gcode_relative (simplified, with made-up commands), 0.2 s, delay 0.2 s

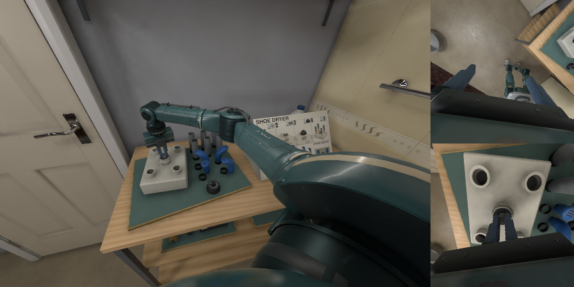R 624 -208 135, 8 -2 -100, -20 -98 0, 11. L 436 323 495, 0 0 -100, 0 -100 0, 110. Base. Head -41 36. Camera 96 -57 549, 61 -53 -58, -66 -75 0

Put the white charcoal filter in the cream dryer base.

T1 G91 G1 X0.0 Y0.0 Z-9.1 A0.0 B0.0 C0.0 S0.0
